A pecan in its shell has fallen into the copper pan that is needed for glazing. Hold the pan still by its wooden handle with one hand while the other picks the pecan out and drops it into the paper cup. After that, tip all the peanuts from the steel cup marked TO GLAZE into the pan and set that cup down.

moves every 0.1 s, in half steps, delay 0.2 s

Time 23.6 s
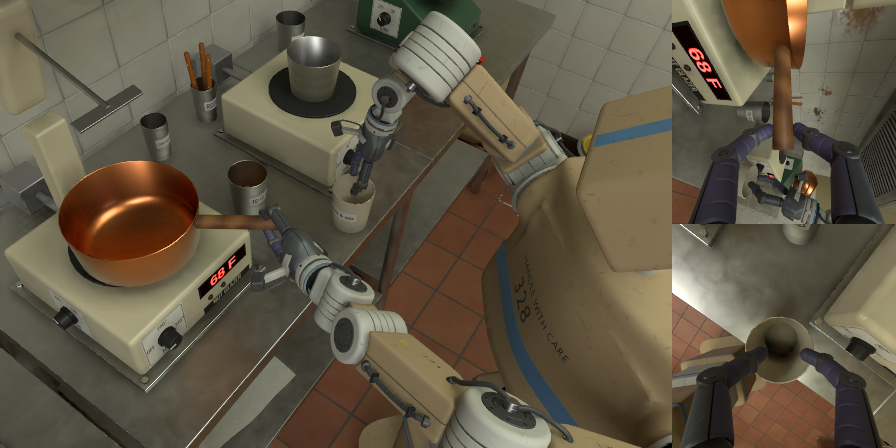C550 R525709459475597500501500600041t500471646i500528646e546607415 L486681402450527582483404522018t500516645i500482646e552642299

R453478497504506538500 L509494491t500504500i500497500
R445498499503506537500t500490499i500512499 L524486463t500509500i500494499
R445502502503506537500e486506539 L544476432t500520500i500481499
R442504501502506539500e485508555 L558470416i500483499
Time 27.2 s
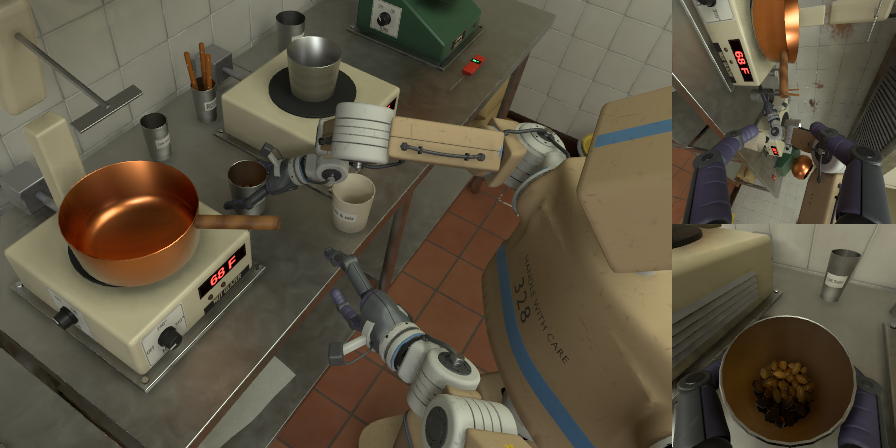C550 R464728465414550512514500599080t500450646i500547646e524646420 L513669368450527582483404522060t500538646i500462647e564623263

Rt500503500i500495500
Rt500503500i500495500
Ri500495500
Rt500503500i500495500
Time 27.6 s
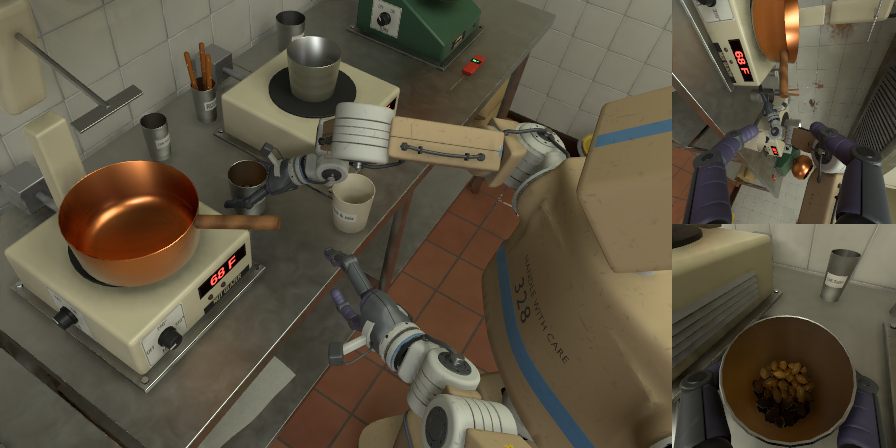C550 R464728465414550512514500599070t500454646i500541646e524646420 L513669368450527582483404522060t500538646i500462647e564623263

Rt500505500i500495500
Rt500505500i500495500
Rt500505500i500495500
Rt500505500i500495500
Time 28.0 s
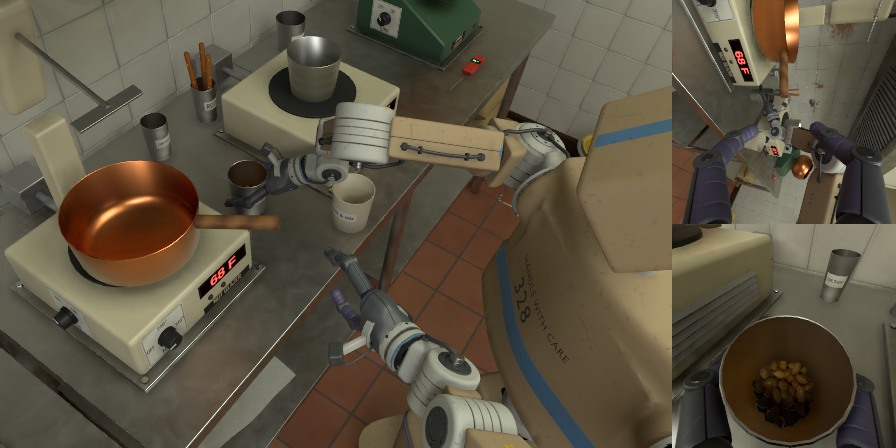C550 R464728465414550512514500599060t500459646i500536647e524646420 L513669368450527582483404522060t500538646i500462647e564623263

Rt500505500i500495500
Rt500501500i500499500
Rt500505499i500491498
Rt500511498i500483496
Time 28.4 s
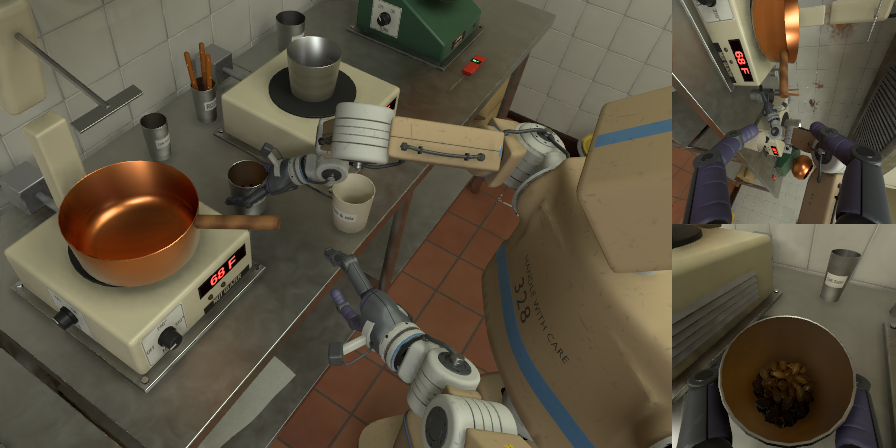C550 R464728465414550512514500599053t500463646i500533647e524646420 L513669368450527582483404522060t500538646i500462647e564623263

Rt500514497i500478494
hold
Rt500514498i500478494
hold
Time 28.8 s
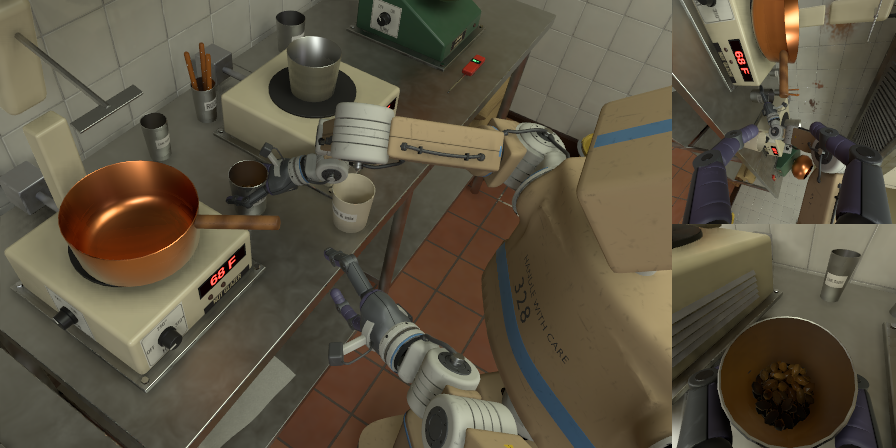C550 R464728465414550512514500599047t500467645i500530646e524646420 L513669368450527582483404522060t500538646i500462647e564623263

hold
hold
hold
hold
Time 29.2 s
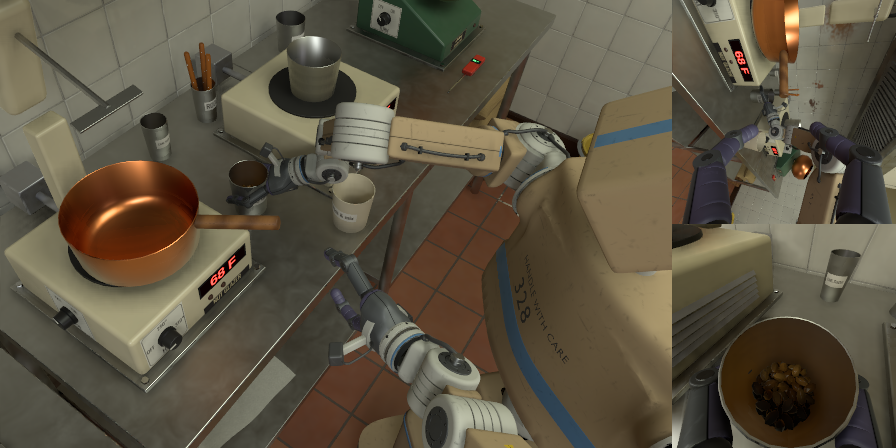C550 R464728465414550512514500599046t500467645i500530646e524646420 L513669368450527582483404522060t500538646i500462647e564623263

hold
hold
hold
hold
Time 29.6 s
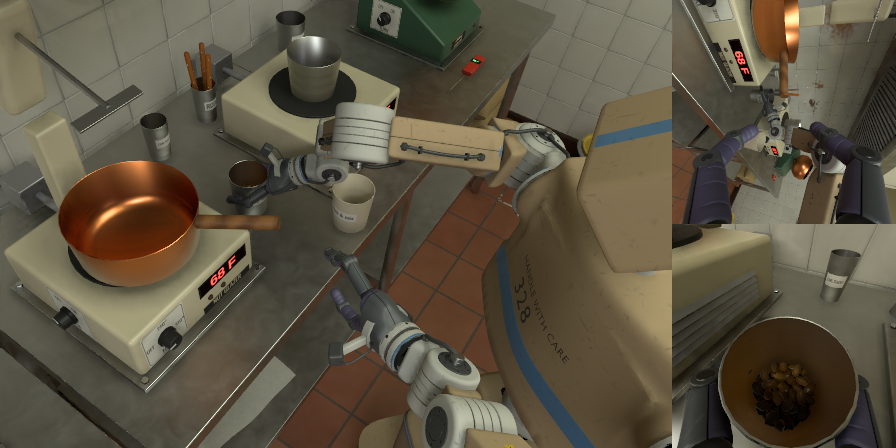C550 R464728465414550512514500599046t500467645i500530646e524646420 L513669368450527582483404522060t500538646i500462647e564623263

hold
R503450501496498500500e502492486
R504404500489496501500e509468486
R507382492484494499500e515440508
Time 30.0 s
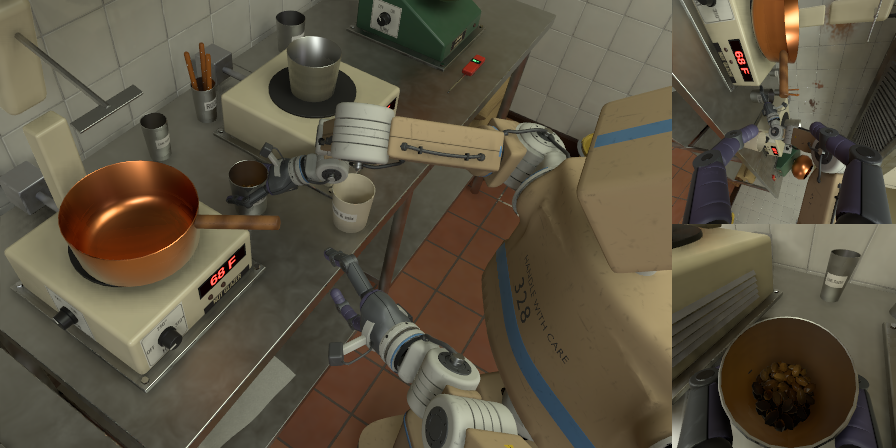C550 R464724466414551511514501599046t500467645i500530646e524645419 L513669368450527582483404522060t500538646i500462647e564623263

R508378485479490499500e524416530
R513390473473488500500e531414543
R518400461468486499500e545404553
R522414451465484498500e558404560
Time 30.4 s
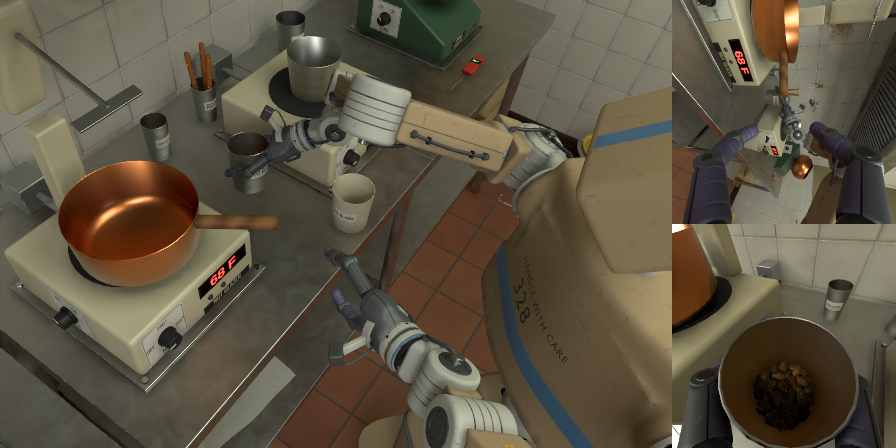C550 R465701462414552499508516598046t500467645i500530646e529629423 L513669368450527582483404522060t500538646i500462647e564623263

R524422445463484499500e565412565
R522426442463484499500e561432557
R519428441463482499500e555448546
R512430435465482498500e548462536
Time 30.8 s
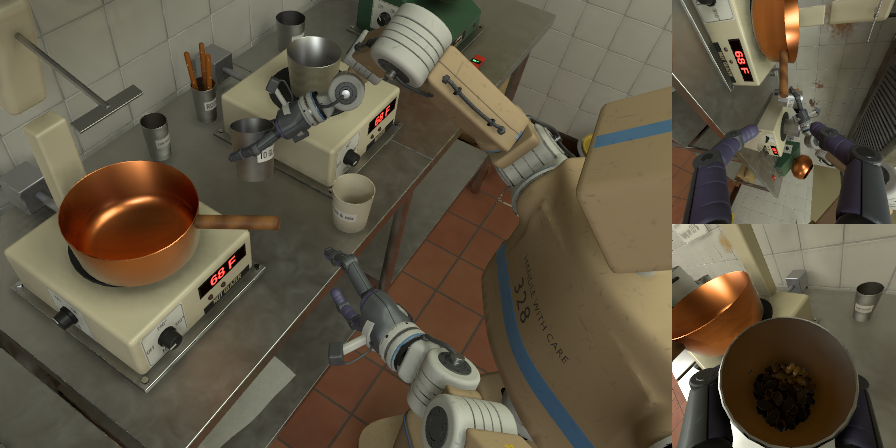C550 R470685451416550477499540592046t500467645i500530646e542611435 L514669368450527582483404522060t500538646i500462647e564623263

R502432429465484498500e534474518
R488434421465486498500e516486501
R476438414468486499500e503496489
R461450410475488499500e490504480
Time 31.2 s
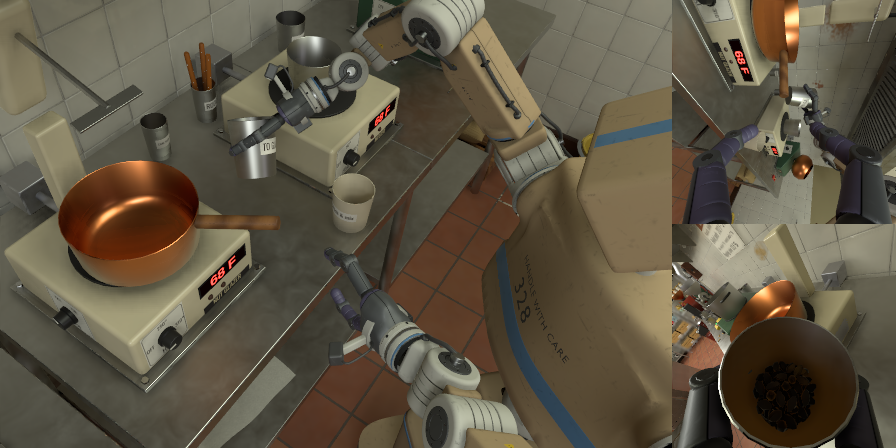C550 R470673438420543458491560580046t500467645i500530646e549605439 L513669368450527582483404522060t500538646i500462647e564623262

R448460412481492498500e475514465
R438472415486494498500
R433478418488496499500e462532452
R428478418489498501500e456542440
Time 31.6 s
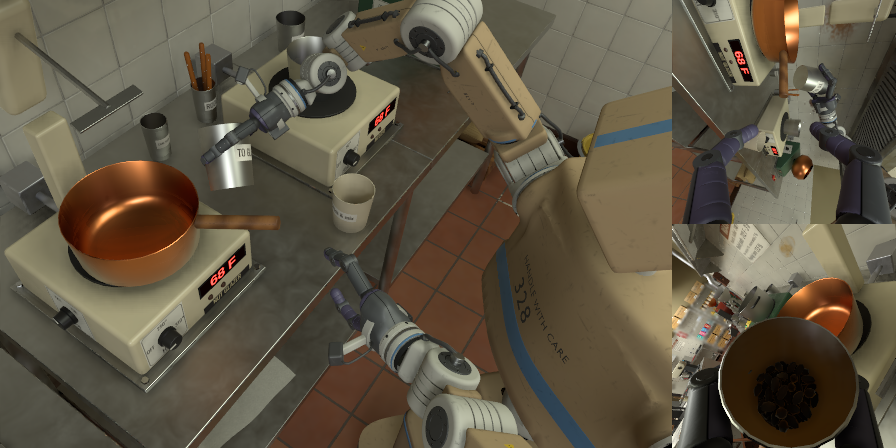C550 R459664417425536444486574566046t500467645i500530646e546606432 L513669368449527582483404522060t500538646i500462647e564623263

R430480417490498503500e455550435
R431482418489498501500e456556441
R430482421487498500500e458562454
R428482420482500496500e458568467
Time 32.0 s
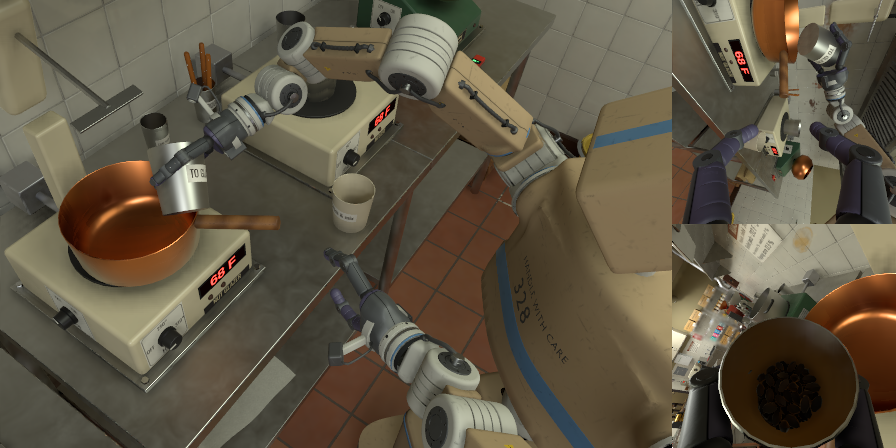C550 R443660399427532440485579560046t500467645i500530646e538615419 L513669368449527582483404522060t500538646i500462647e564623263

R432486425476502492500e460570483
R451490449470504490500e468560494
R475494477467508488500e479540498
R489500497468510485500e486528498
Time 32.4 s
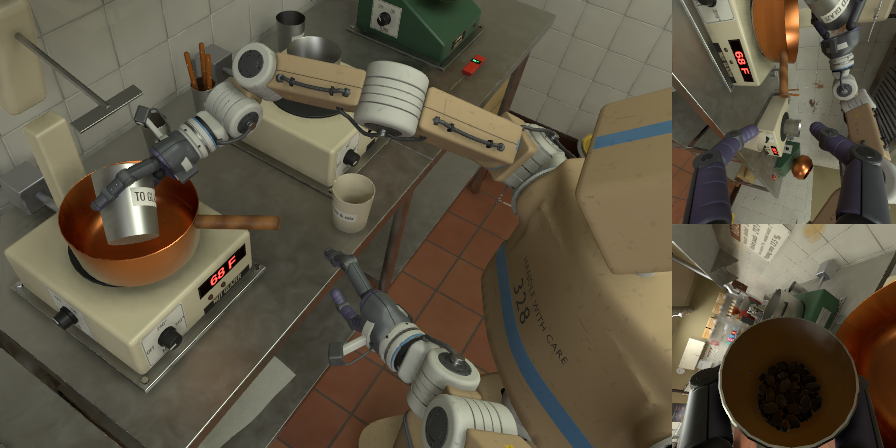C550 R429658384429526435490588546046t500467645i500530646e531628415 L513669368449527582483404522060t500538646i500462647e565623263

R497502504468508485500e490526498
R499504507467508483500e488526499
R498508510469508482500e490524498
R499508512469506482500e492522506
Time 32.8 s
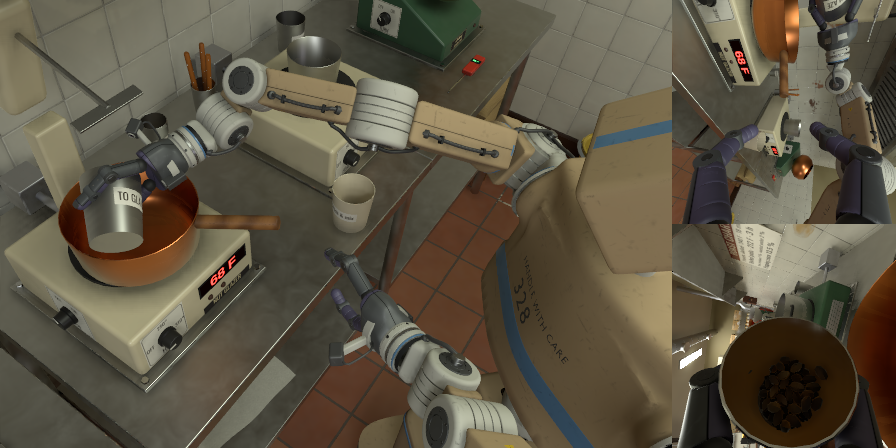C550 R426659384427519434504597523046t500467645i500530646e529632414 L514669368450527582483404522060t500538646i500462647e565623263

R501508511468506481500e490522507
R502506513468506481500e491520509
R501506511468506481500e491516514
R500504513468504481500e490520516
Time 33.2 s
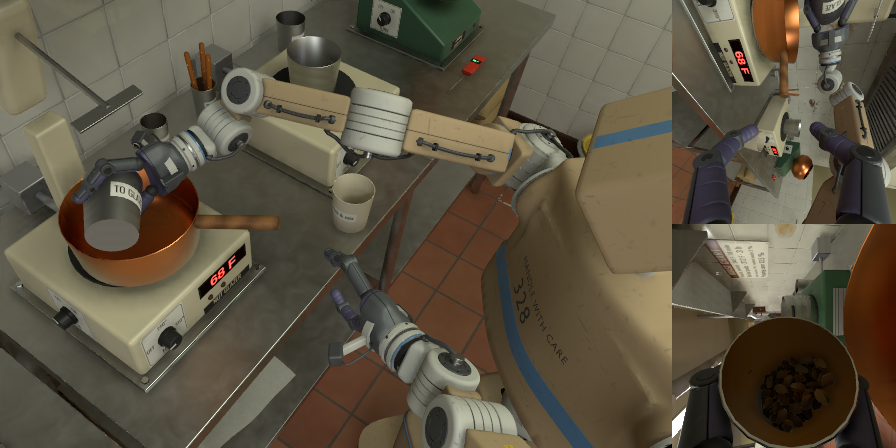C550 R425661387426514434519598499046t500467645i500530646e527635414 L513669368450527582483404522060t500538646i500462647e565623263

R500502513468504481500e489520514
R502504513468504481500e491518514
R502502513468502481500e494520514
R503502514469502482500e492520515
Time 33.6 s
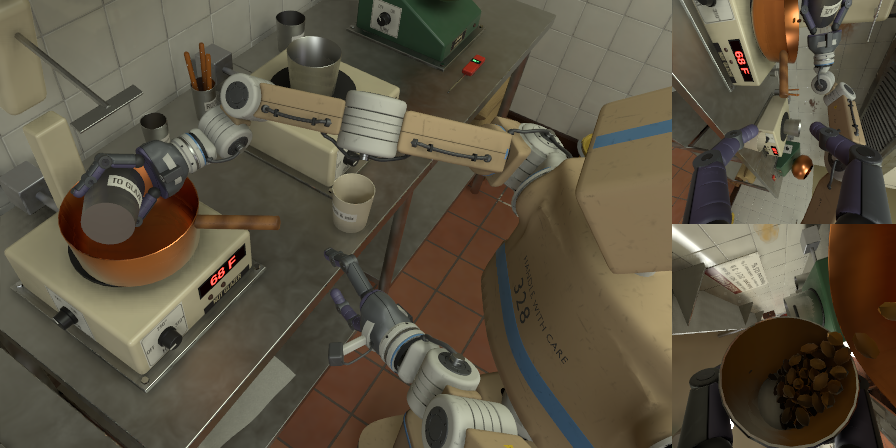C550 R424662390426508433532591475046t500468645i500530646e526638416 L513669368450527582483404522060t500538646i500462647e564623263

R503502514470502482500e492518515
R503502514469502480500t500513497i500479494e493516517
R504500512470502482500e494514514
R504500507481500489500
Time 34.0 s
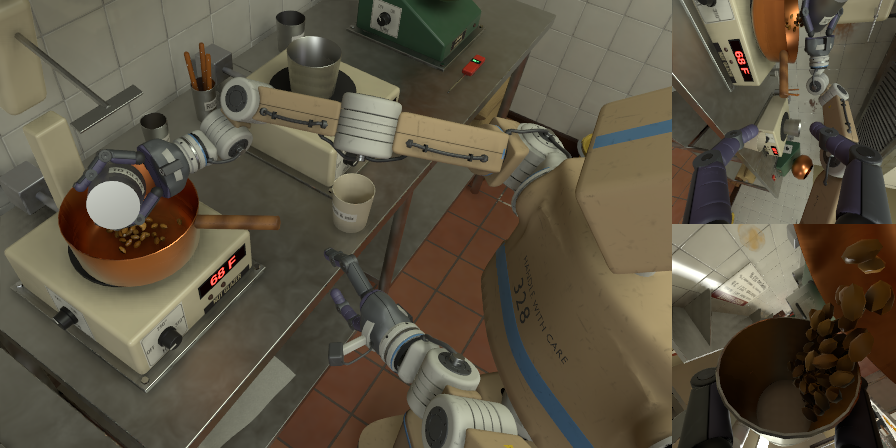C550 R424663393426503433544577454042t500469645i500528645e525641419 L513669368450527582483404522060t500538646i500462647e564623263

R504498503494500496500
hold
hold
hold
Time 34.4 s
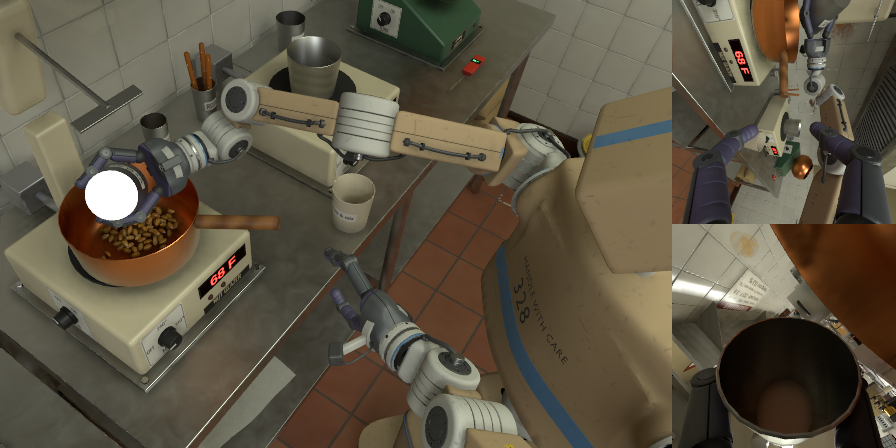C550 R424664395426501433548571448042t500469645i500528645e525642420 L513669368450527582483404522060t500538646i500462647e565623263

R505496497
hold
hold
hold
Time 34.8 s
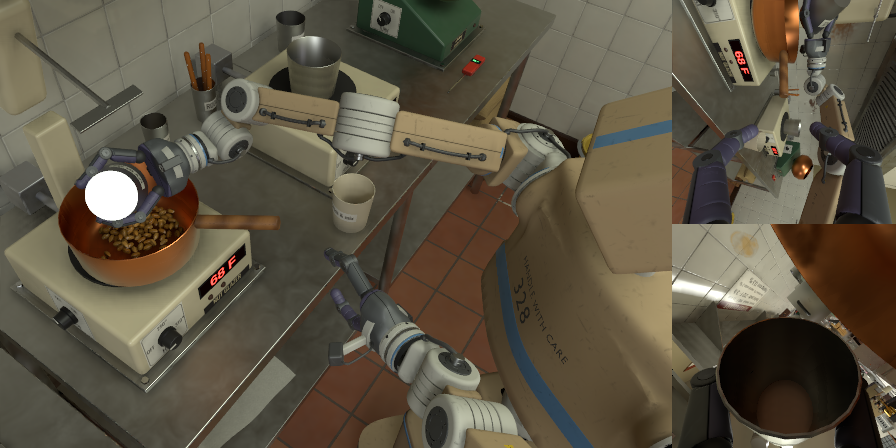C550 R424664394426501433548571448042t500469645i500528645e525642420 L513669368450527582483404522060t500538646i500462647e565623263

R507494487522498511500
R509492478542498525500
R509488473551498530500
R509488473551496530500
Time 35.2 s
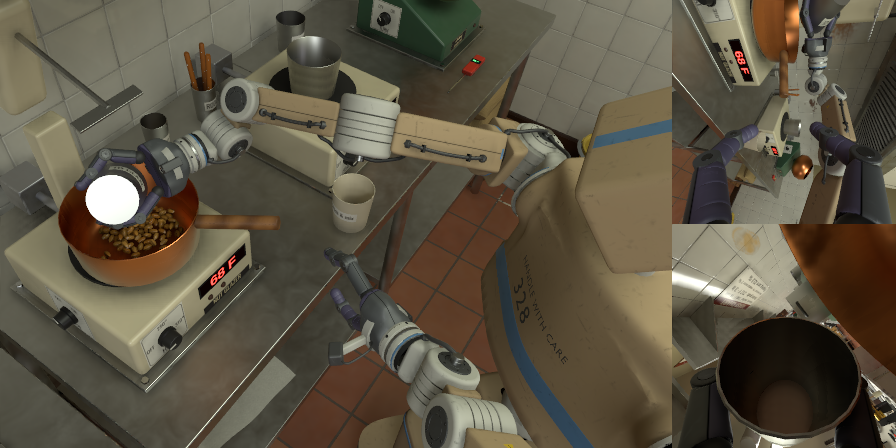C550 R424663392426504433541582460042t500469645i500528645e525641417 L513669368450527582483404522060t500538646i500462647e565623263

R508488476550494531500
R510486477550494531500
R511482478551492530500
R512480480551492530500
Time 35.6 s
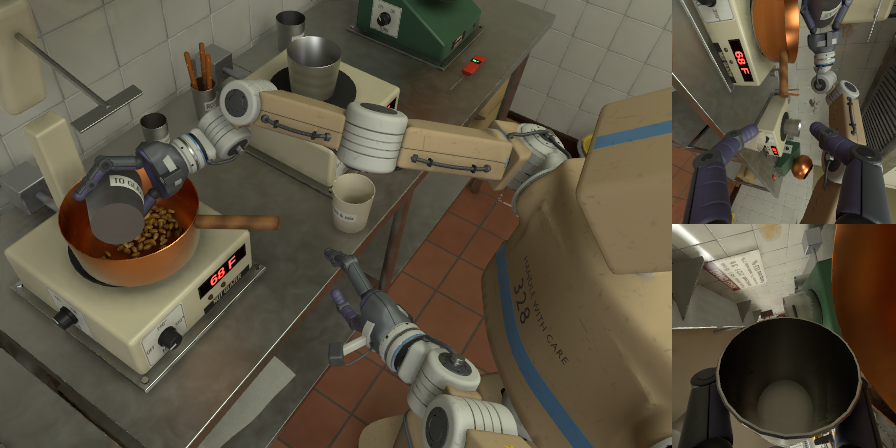C550 R425662387427513433521598495042t500469645i500528645e527640410 L513669368450527582483404522060t500538646i500462647e564623263

R511482483551490530500
R512484485550488528500
R518486495549488526500
R530490510549488525500
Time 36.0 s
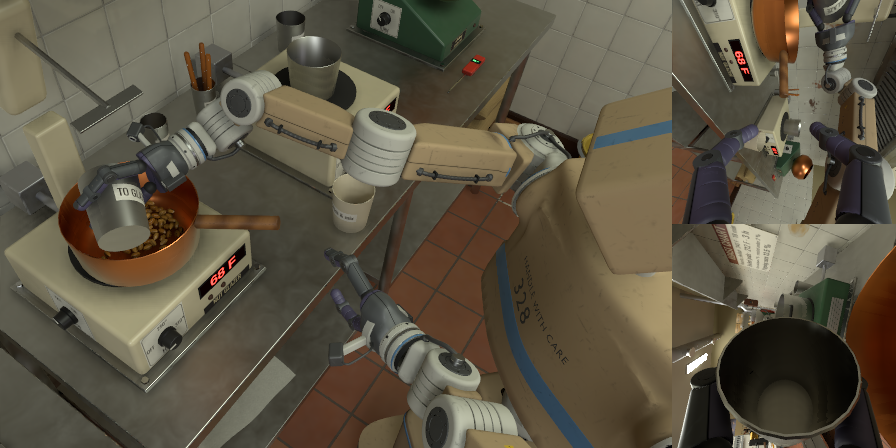C550 R427659384428522434498594533042t500469645i500528645e529639405 L513669368450527582483404522060t500538646i500462647e564623263

R549500538538494517500
R565506565522500509500e502496499
R562506572512504505500e506452529
R554506562507502501500e517418550
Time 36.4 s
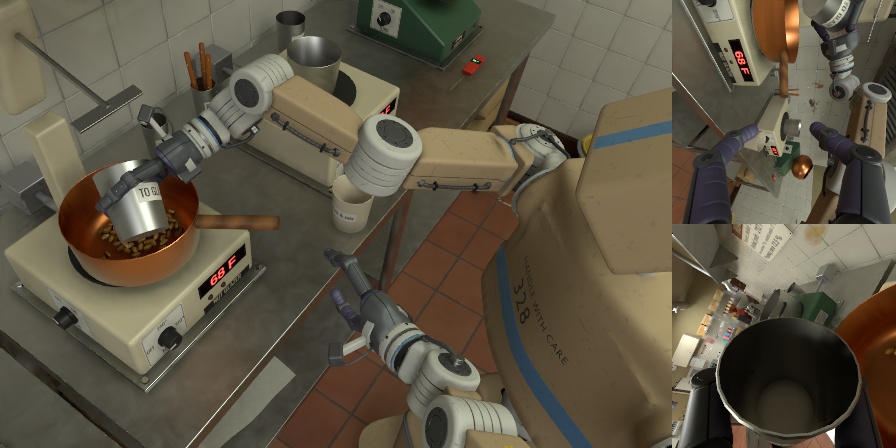C550 R436659391427530439485580558042t500469645i500528645e530639401 L513669368450527582483404521060t500538646i500462647e564623263

R557508549505498497500e524412560
R562510556507500496500e528420564
R573512568510502497500e531426569
R574514574510502497500e530442568
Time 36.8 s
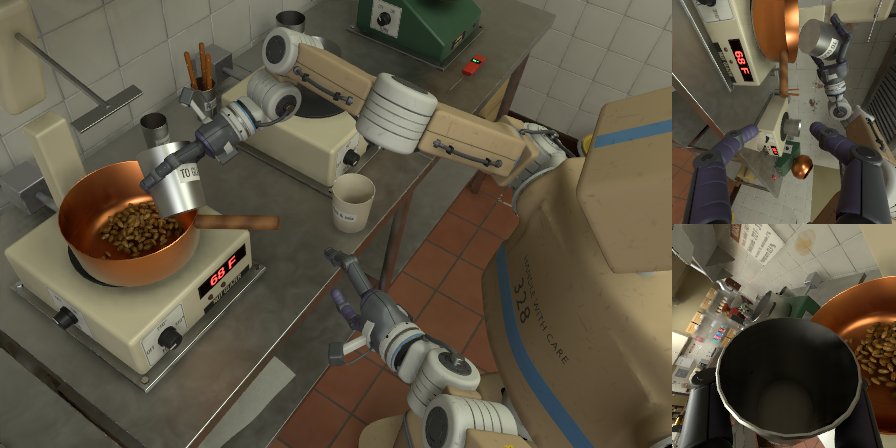C550 R447661405425532442485577562042t500469645i500528645e535621411 L513669368450527582483404522060t500538646i500462647e564623263

R574516579513504498500e530454568
R568522584515506499500e533460564
R560528586519510497500e535464563
R548536585521514498500e533470555
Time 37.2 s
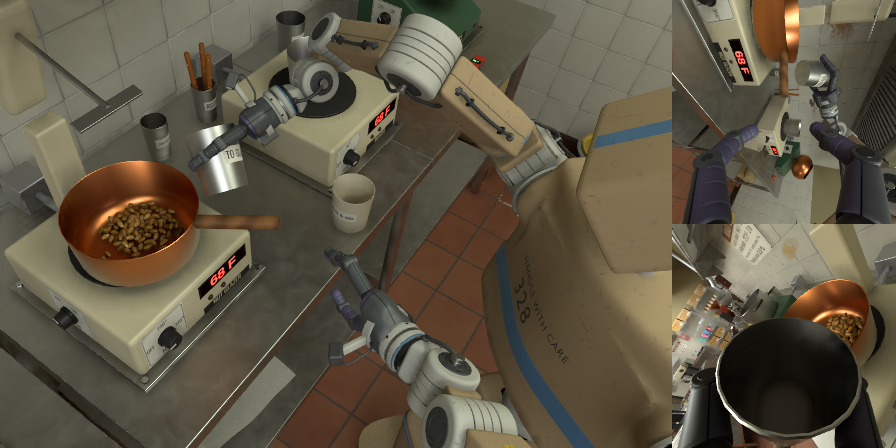C550 R461665422422537449487570570042t500469645i500528645e542610425 L513669368450527582483404522060t500538646i500462647e564623263

R537542585527518500500e516486532
R518552583532524501500e494504501
R500558579537530501500
R484566574541534501500e456542444
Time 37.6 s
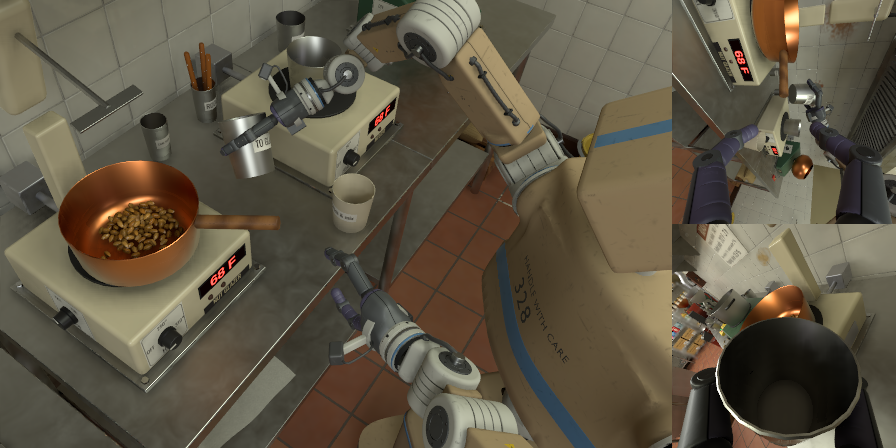C550 R468675441417544467497556583042t500469645i500528645e546606433 L514669368450527582483404522060t500538646i500462647e564623263

R471570567542534503500
R466574560542534503500
R466580556542534503500
R470584547538532503500e458600409
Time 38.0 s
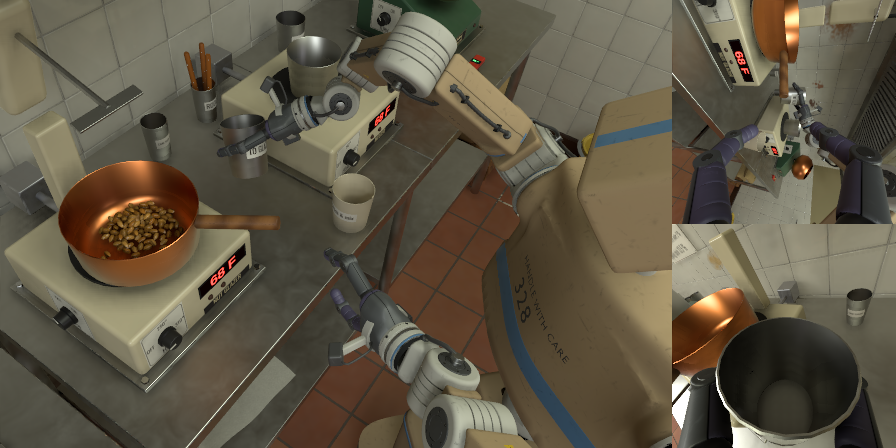C550 R462691457412548501517529594042t500469645i500527645e536617420 L513669368449527582483404522060t500538646i500462647e564623263

R474590533534528505500e465606428
R481596516527522504500e472610445
R491594500518516504500e479612459
R496562493509510504500e489576474
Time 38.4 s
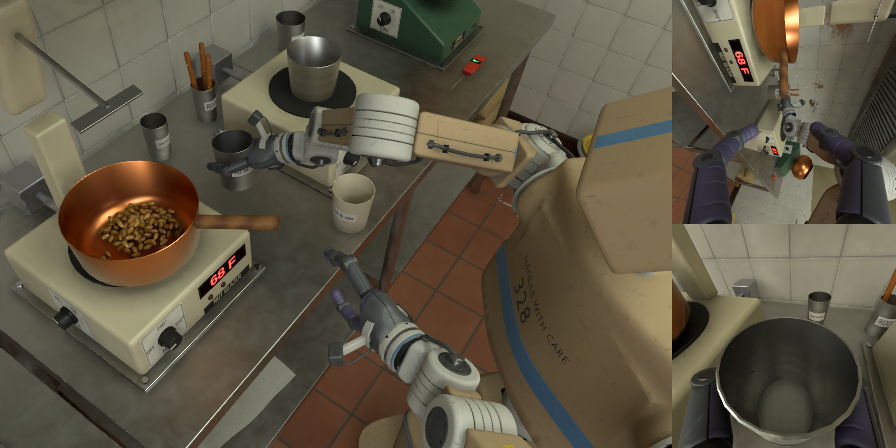C550 R456711466414542529535506594042t500469645i500527645e528638406 L513669368449527582483404522060t500538646i500462647e564623263

R501522493
hold
R504498498500502500500
hold
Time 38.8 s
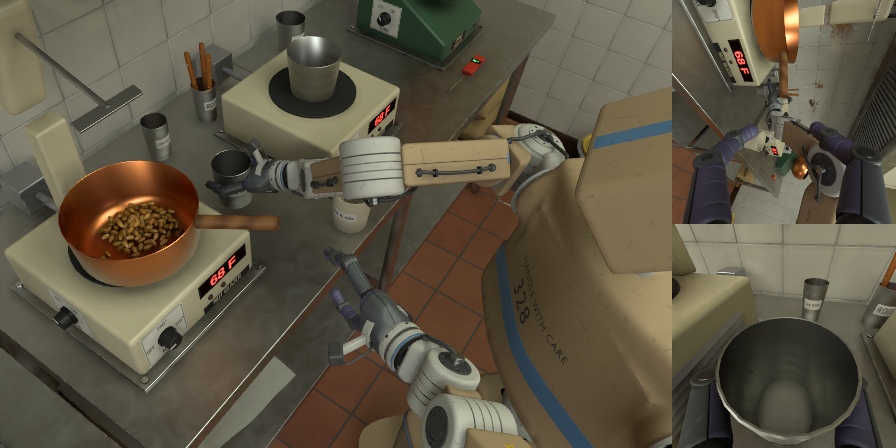C550 R456719466415539534538503592042t500469645i500527645e527648403 L514669368450527582483404522060t500538646i500462647e565623263

hold
R501518497e497528495
R499538498e495554489
R499538498e497556490
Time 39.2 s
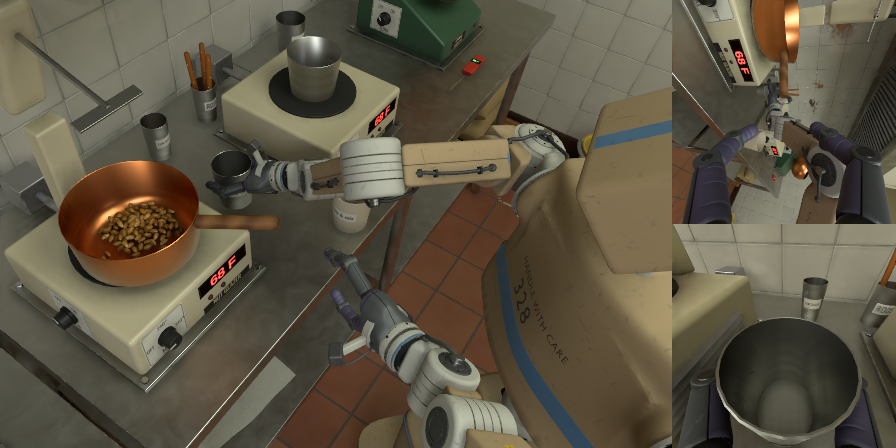C550 R455721466415540535539503592042t500469645i500527645e527650402 L513669368450527582483404522060t500538646i500462647e565623263

R501526497501500502500
R504512498
hold
hold
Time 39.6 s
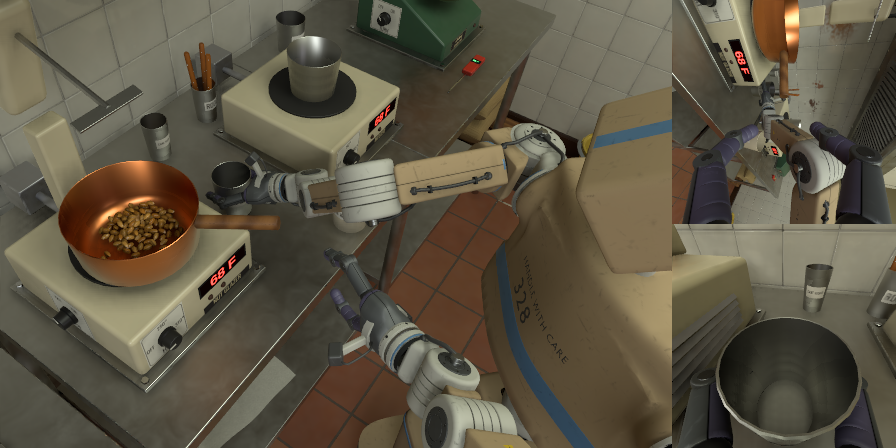C550 R455727466415539535539503592041t500469645i500527645e527658401 L513669368450527582483404522060t500538646i500462647e564623263

hold
R502496499500500500500
hold
hold
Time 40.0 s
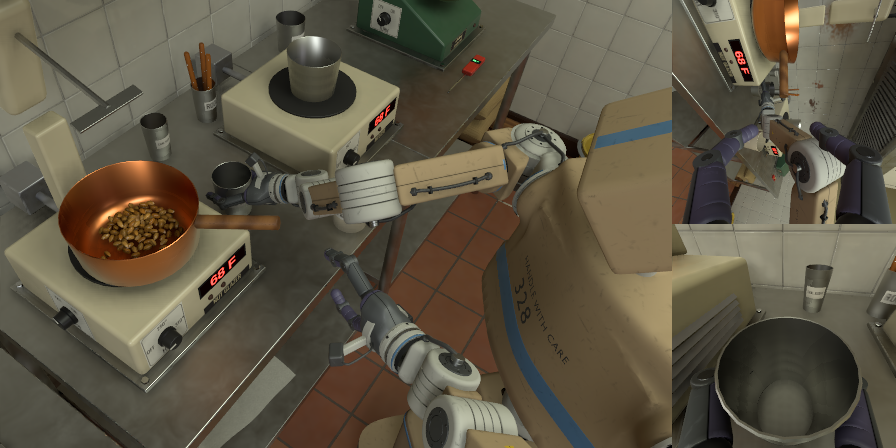C550 R455728466415538535539503592041t500469645i500527645e527658401 L514669368450527582483404522060t500538646i500462647e564623263

hold
Rt500511498i500483496
Rt500504499i500493499
Rt500499500i500501500
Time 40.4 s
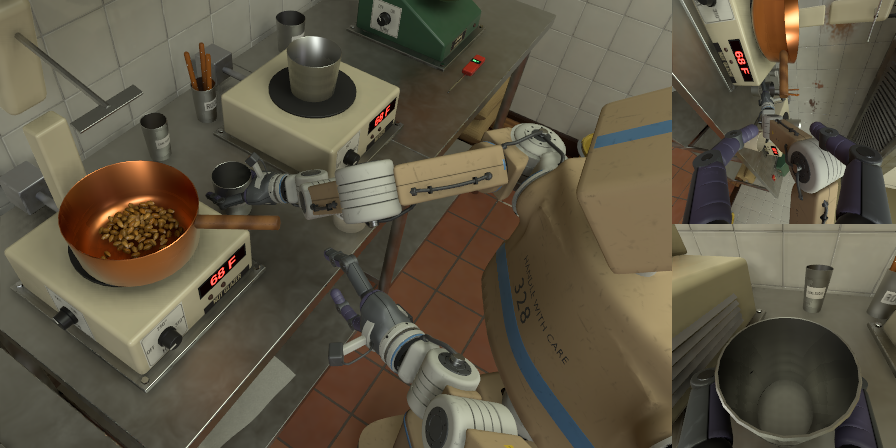C550 R455727466415538535539503592041t500469645i500527645e527658401 L513669368450527582483404522060t500538646i500462647e564623263

Rt500497500i500502500
Rt500496500i500504500
Rt500486501i500516501
Rt500475500i500532500
